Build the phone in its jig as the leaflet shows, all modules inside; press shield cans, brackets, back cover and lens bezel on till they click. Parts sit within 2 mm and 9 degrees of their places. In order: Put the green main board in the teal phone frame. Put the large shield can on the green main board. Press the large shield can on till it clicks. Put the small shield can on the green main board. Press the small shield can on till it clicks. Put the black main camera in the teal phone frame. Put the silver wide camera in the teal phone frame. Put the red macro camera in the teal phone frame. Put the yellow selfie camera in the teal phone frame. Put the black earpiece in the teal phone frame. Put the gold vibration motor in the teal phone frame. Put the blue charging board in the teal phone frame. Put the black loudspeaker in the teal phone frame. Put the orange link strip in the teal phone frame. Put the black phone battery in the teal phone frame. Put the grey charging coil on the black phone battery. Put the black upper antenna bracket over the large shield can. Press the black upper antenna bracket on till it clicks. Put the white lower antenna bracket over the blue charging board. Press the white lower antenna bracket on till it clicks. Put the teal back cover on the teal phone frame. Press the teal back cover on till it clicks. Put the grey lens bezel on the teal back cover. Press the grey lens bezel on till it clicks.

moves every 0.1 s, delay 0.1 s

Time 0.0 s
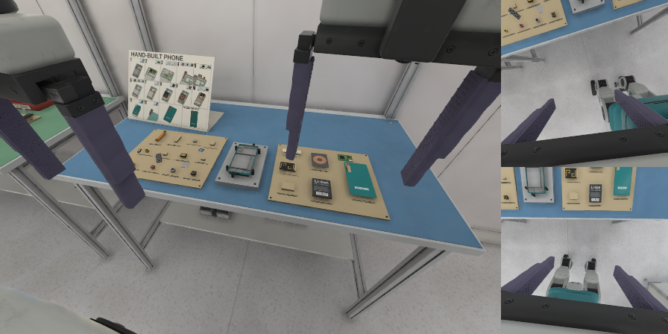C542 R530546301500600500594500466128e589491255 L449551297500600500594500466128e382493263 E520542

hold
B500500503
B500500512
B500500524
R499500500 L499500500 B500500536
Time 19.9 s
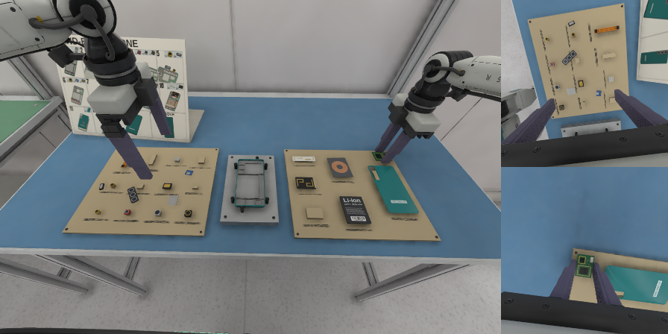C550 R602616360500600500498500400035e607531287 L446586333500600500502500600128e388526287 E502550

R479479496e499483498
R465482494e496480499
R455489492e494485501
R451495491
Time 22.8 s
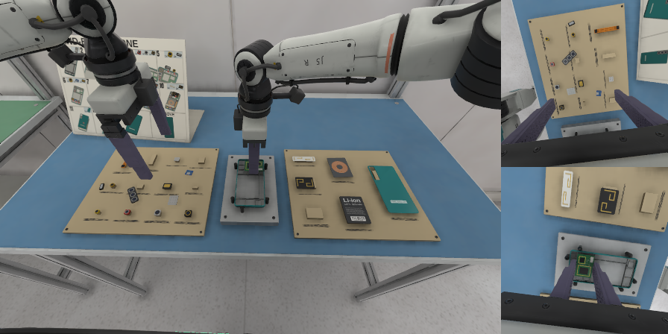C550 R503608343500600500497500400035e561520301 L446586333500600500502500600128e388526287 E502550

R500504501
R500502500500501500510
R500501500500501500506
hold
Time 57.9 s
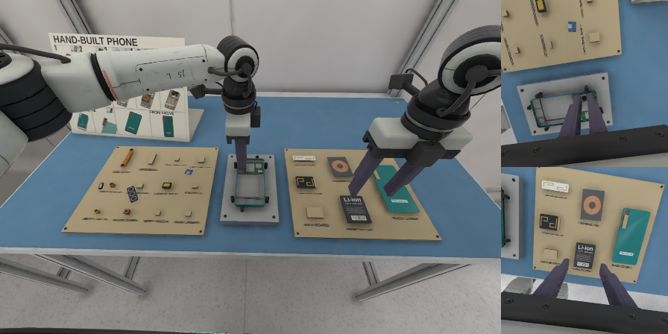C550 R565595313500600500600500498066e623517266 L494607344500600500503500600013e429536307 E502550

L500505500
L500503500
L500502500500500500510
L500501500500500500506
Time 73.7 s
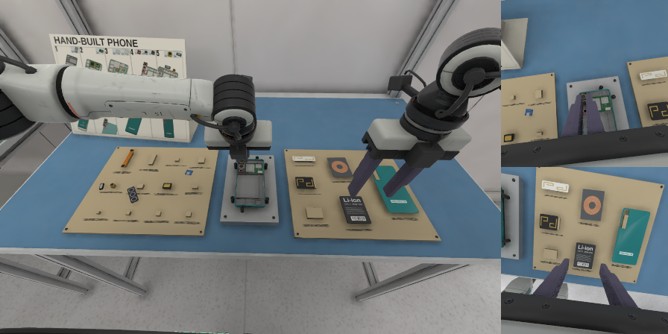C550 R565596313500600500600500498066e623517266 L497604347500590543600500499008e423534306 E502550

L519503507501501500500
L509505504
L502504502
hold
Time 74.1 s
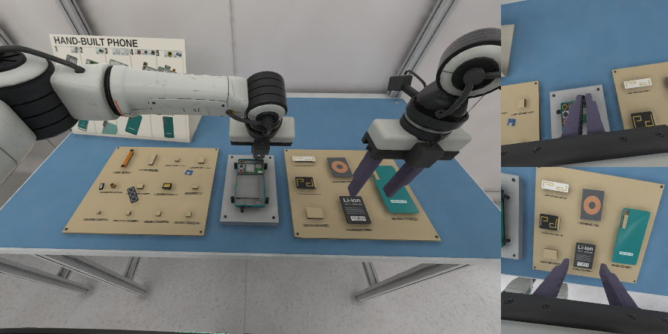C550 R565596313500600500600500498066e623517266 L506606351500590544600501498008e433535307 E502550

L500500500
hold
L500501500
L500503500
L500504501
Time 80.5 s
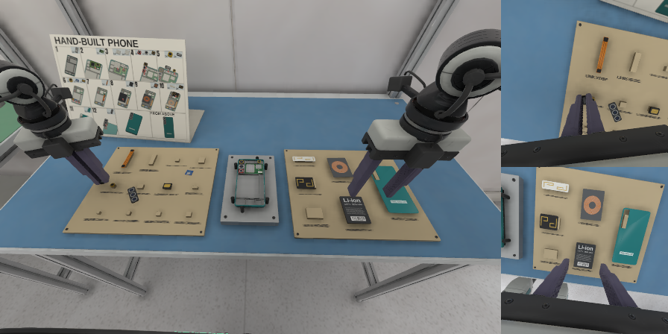C550 R565596313500600500600500498066e623517266 L403610333500600500594500533008e370538265 E502550

L550495509500482500500
L550497509500482500500
L550498508500482500500
L551498508500482499500
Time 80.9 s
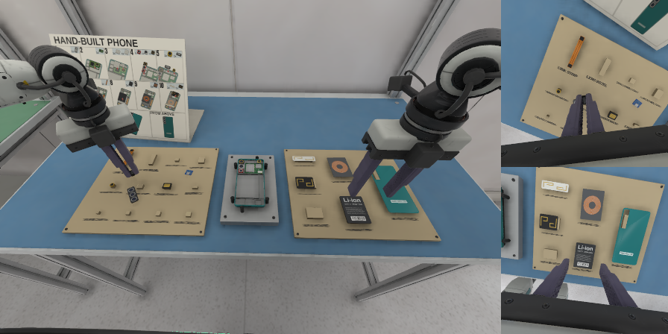C550 R565596313500600500600500498066e623517266 L424607337499600500582500557008e378536278 E502550

L551498509500483499500
L550498509500483499500
L550498509500482499500
L551498509501482500500e535495524
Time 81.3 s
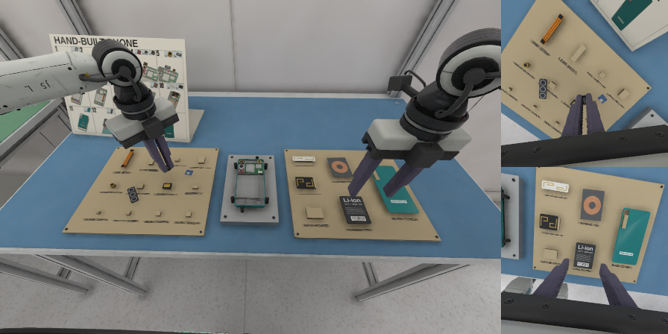C550 R565596313500600500600500498066e623517266 L446607340500600499564501577008e391536290 E502550

L551498509501482500500
L550497509501482500500
L550498509500482499500
L550497509500483499500
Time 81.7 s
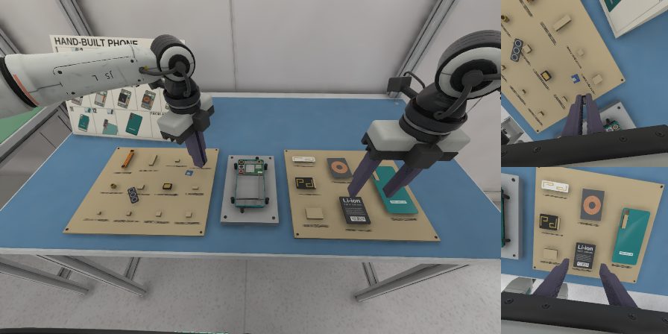C550 R565596313500600500600500498066e622517266 L466606344499600500544501590008e408535301 E502550

L549498508501483500500
L547499508501484500500
L540500507501486499500
L531502505501489499500
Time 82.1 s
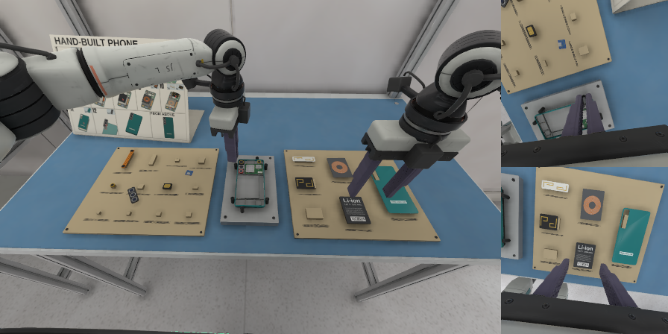C550 R565596313500600500600500498066e622517266 L490605348499600499515501599008e428535307 E502550

L518505504501493500500
L509507502500496500500
L503506501
L500502500501499499500
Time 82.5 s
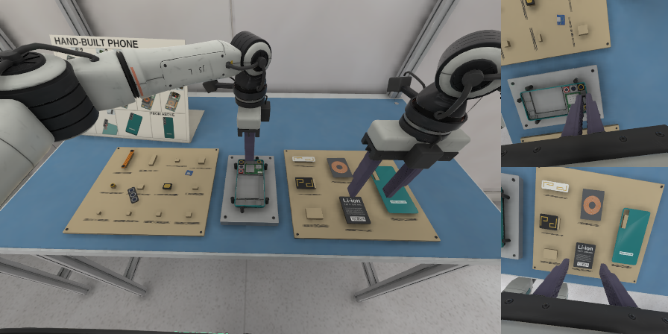C550 R565596313500600500600500498066e622517266 L499607350499600500504500600008e438536307 E502550

hold
hold
L500502500
L500505499
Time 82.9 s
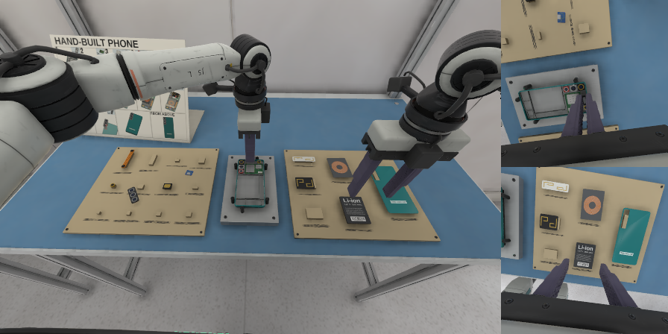C550 R565596313500600500600500498066e623517266 L500608350500600500502500600008e437537307 E502550

L499506499
L500504499
L500503500
L500503500500499500506
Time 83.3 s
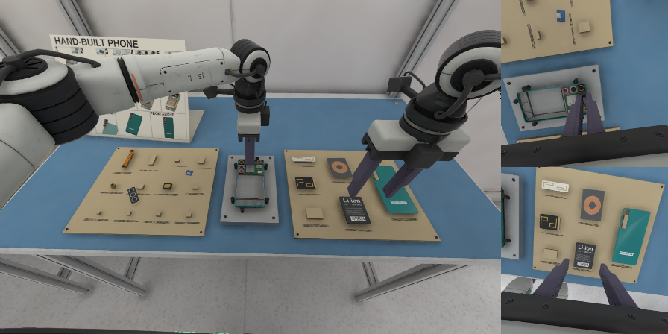C550 R565596313500600500600500498066e623517266 L499610349500600500502500600008e437537307 E502550

hold
hold
hold
hold
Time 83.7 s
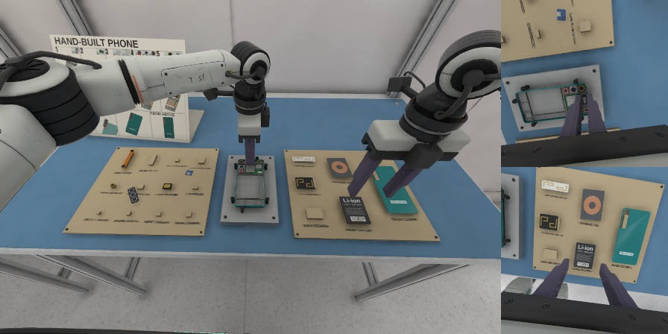C550 R565596313500600500600500498066e623517266 L500610349500600500501500600014e437538307 E502550

hold
L500494500
L497488499
L485487497
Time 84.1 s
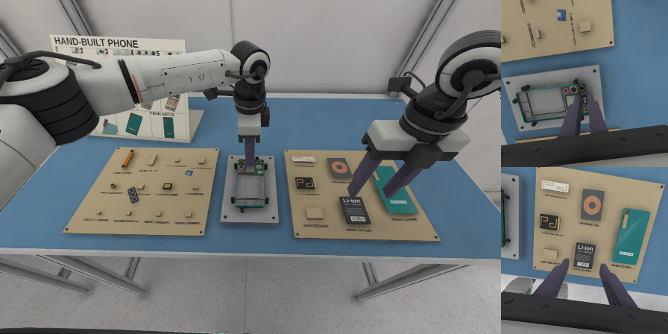C550 R565596313500600500600500498066e623517266 L500610349500600500501500600014e437537307 E502550

L470491495500500501508
L458496493
L451500491
L449501490
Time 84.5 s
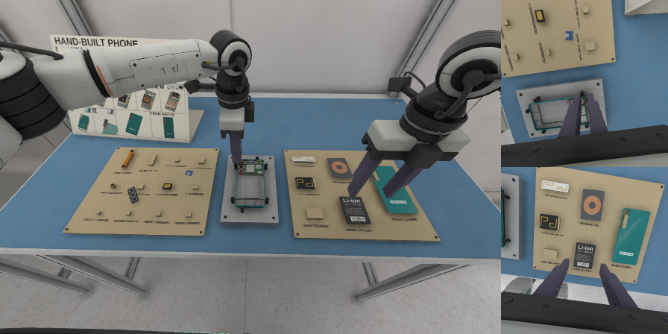C550 R565596313500600500600500498066e623517266 L488606347500600501501499600014e425535306 E502550

L449502490499501500500
L449503491e457498481
L449503491
L450502490
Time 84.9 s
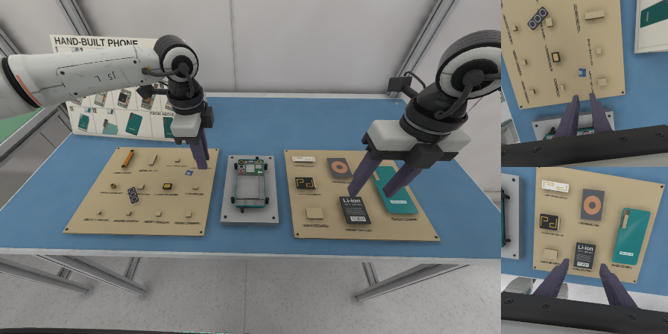C550 R565596313500600500600500498066e623517266 L465606343500600501502499600022e404534299 E502550

L450502490
L449503490
L449503490
L449503490
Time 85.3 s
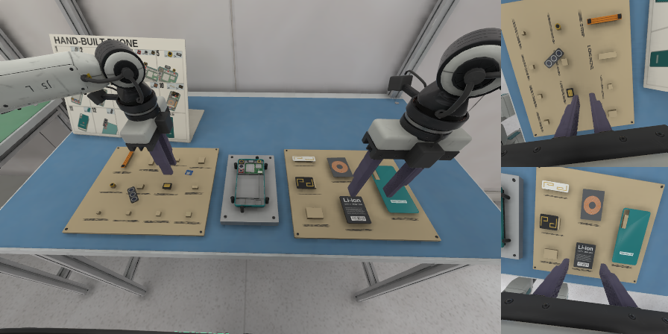C550 R565596313500600500600500498066e623517266 L443607339500600501502499600022e388535288 E502550

L450502491
L451502491
L453502491
L460503493e485499476
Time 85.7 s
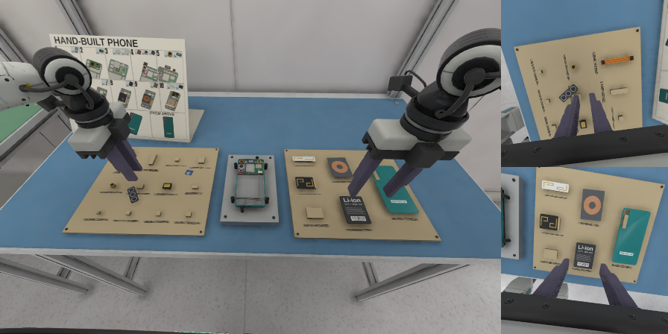C550 R565596313500600500600500498066e623517266 L421608334500600500502500600022e376536274 E502550

L468503495e490499483
L480504497e494500489
L490506498
L497505499
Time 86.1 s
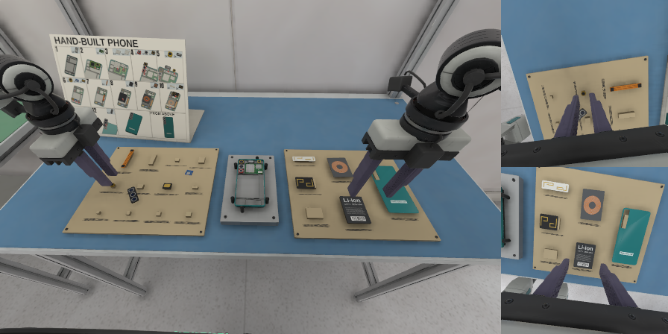C550 R565596313500600500600500498066e623517266 L407610332500600500502500600022e371537266 E502550

L499502500
hold
hold
L501503500
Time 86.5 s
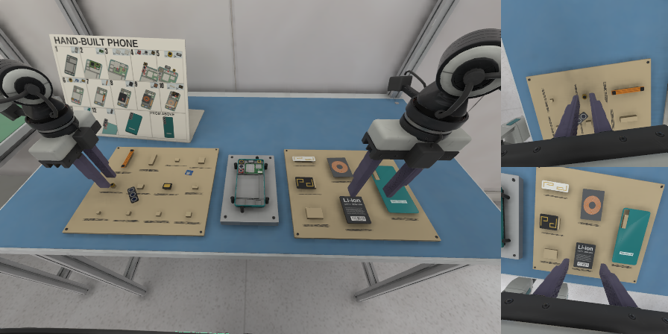C550 R565596313500600500600500498066e623517266 L406611332500600500502500600022e371537266 E502550

L500506500
L500508500
L500508500
L500506500
